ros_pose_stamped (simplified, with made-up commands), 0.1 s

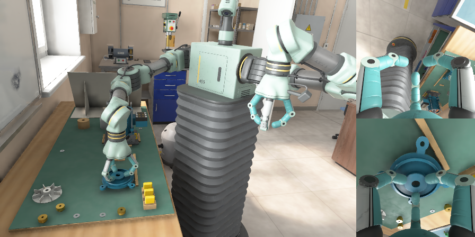R 583 20 44, 0 0 -100, 14 99 0, 40, tips 0 -27 133, 25 14 133, -24 14 133. L 335 413 316, 0 0 -100, 94 33 0, 32, tips 0 24 133, 20 -12 133, -21 -12 133. Base. Camera 966 714 576, -64 -67 -36, -74 67 6
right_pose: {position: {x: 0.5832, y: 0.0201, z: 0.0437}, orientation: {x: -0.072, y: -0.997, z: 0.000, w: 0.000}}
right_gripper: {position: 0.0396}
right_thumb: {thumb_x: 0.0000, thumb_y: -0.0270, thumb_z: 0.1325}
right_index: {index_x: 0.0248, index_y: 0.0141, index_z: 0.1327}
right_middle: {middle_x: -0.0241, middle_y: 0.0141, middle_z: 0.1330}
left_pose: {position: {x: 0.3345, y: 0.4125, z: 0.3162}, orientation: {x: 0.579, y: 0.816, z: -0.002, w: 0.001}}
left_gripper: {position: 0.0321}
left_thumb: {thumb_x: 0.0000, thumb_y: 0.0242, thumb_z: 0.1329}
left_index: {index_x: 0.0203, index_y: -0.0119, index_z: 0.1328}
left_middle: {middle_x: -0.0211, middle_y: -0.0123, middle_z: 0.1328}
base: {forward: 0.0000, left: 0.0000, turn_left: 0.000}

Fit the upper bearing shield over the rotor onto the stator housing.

right_pose: {position: {x: 0.5674, y: -0.0063, z: 0.0762}, orientation: {x: -0.072, y: -0.997, z: -0.001, w: 0.000}}
right_gripper: {position: 0.0249}
right_thumb: {thumb_x: 0.0000, thumb_y: -0.0170, thumb_z: 0.1275}
right_index: {index_x: 0.0098, index_y: 0.0071, index_z: 0.1247}
right_middle: {middle_x: -0.0091, middle_y: 0.0061, middle_z: 0.1240}
left_pose: {position: {x: 0.3337, y: 0.4122, z: 0.3166}, orientation: {x: 0.579, y: 0.816, z: -0.002, w: 0.001}}
left_gripper: {position: 0.0269}
left_thumb: {thumb_x: 0.0000, thumb_y: 0.0222, thumb_z: 0.1329}
left_index: {index_x: 0.0193, index_y: -0.0109, index_z: 0.1328}
left_middle: {middle_x: -0.0191, middle_y: -0.0113, middle_z: 0.1328}
base: {forward: -0.0001, left: 0.0000, turn_left: 0.000}
